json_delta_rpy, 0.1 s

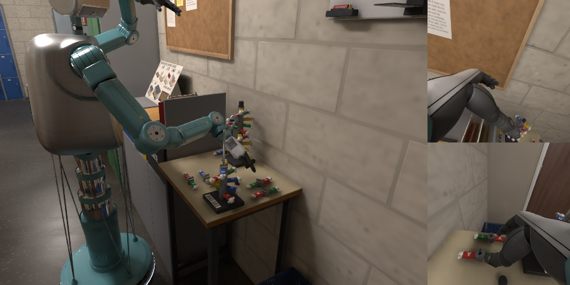R 538 -458 99, 55 -15 -82, -27 -96 0, 32, tips 15 14 124, 15 79 126, 6 44 74. L 433 51 667, 31 -78 -55, -92 -39 4, 96, tips 15 12 123, 21 -106 124, 4 -106 125. Base. Camera -58 -1225 595, 45 80 -38, 87 -49 0

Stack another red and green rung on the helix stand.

{"right": {"position": {"x": 3.7, "y": -0.3, "z": -10.4}, "rotation": {"roll": 0.0, "pitch": 0.0, "yaw": -0.3}, "grip": 0.34}}
